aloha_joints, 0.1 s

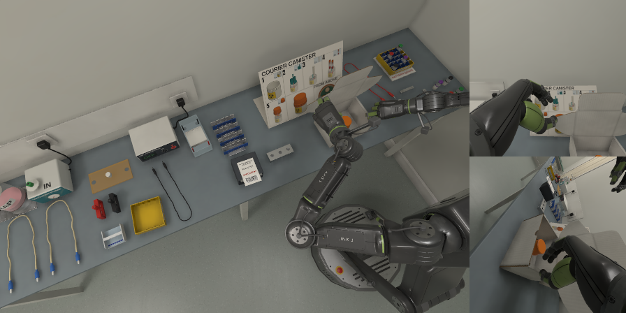R joints 87 46 -104 109 60 -28 -10, 516 -87 143, 48 -1 -88, 17 98 9, 21, tips 16 31 123, 23 66 125, 6 67 125, -10 40 65, -21 39 59. L joints 54 59 -37 126 39 -64 85, 535 197 364, 50 -51 -70, -86 -33 -38, 29, tips 15 -25 124, 24 -69 126, 7 -69 126, -10 -40 66, -21 -39 60. Torso joints 451. Base. Camera 174 678 1183, 36 -11 -93, -38 -92 -4
[0.946, 1.028, -0.649, 2.205, 0.674, -1.117, 1.484, 0.30, 0.015, -0.025, 0.124, 0.024, -0.069, 0.126, 0.007, -0.069, 0.126, -0.010, -0.040, 0.066, -0.021, -0.039, 0.060, 1.510, 0.811, -1.815, 1.896, 1.053, -0.488, -0.174, 0.22, 0.016, 0.031, 0.123, 0.023, 0.066, 0.125, 0.006, 0.067, 0.125, -0.010, 0.040, 0.065, -0.021, 0.039, 0.059, 0.451, 0.000, 0.000, 0.000]

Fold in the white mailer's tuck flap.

[1.131, 0.784, -0.810, 2.100, 0.515, -1.303, 1.374, 0.30, 0.015, -0.024, 0.124, 0.023, -0.068, 0.125, 0.007, -0.069, 0.126, -0.010, -0.040, 0.067, -0.021, -0.039, 0.060, 1.498, 0.816, -1.811, 1.902, 1.016, -0.487, -0.161, 0.31, 0.015, 0.024, 0.124, 0.024, 0.069, 0.125, 0.006, 0.070, 0.126, -0.010, 0.040, 0.066, -0.021, 0.039, 0.060, 0.451, 0.000, 0.000, 0.000]
